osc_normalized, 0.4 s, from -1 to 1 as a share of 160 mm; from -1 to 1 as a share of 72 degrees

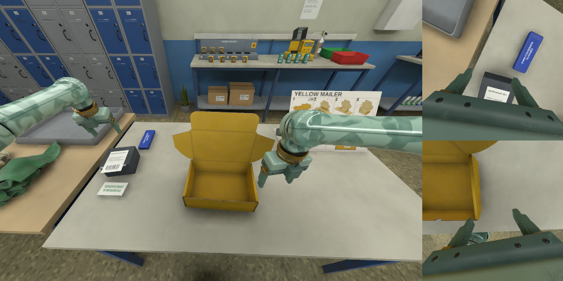R 431 -173 927, -3 -1 -100, 25 -97 0, 85. L 610 510 931, 19 8 -98, 30 -95 -2, 86. Base. Head 5 43. Camera 172 8 1324, 73 7 -68, 9 -100 0

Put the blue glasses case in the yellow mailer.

[0.000, 0.000, 0.000, 0.000, 0.000, 0.000, -0.55, 0.000, 0.000, 0.000, 0.000, 0.000, 0.000, -0.56, 0.014, 0.104, -0.045, 0.000, 0.000]
